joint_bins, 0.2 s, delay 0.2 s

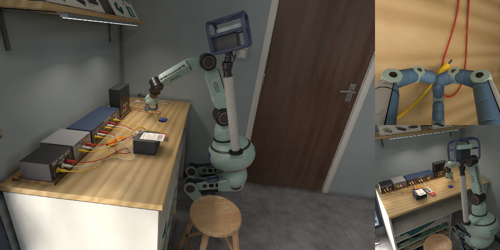R joints -12 2 107 -44 53 155, 503 -36 42, 29 -46 -84, -51 -82 27, 2, tips 0 -10 132, 6 3 129, -8 6 133. Torso joints 18. Base. Camera 155 1435 569, 4 -92 -39, -99 -7 7

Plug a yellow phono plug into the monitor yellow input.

128 128 128 128 128 128 0 128 129 127 127 128 127 129 127 127 128 128 128 128
